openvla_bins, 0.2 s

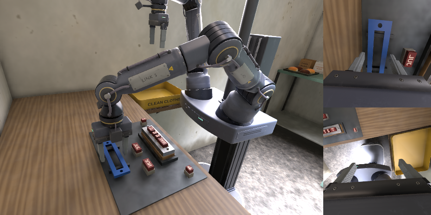R -22 -294 818, -7 90 44, -41 -42 81, 110. L -156 152 586, -7 90 43, 86 -17 48, 63. Camera 1295, 7 -90 -43

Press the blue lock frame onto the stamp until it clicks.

128 128 128 128 128 128 255 127 130 128 128 128 128 65
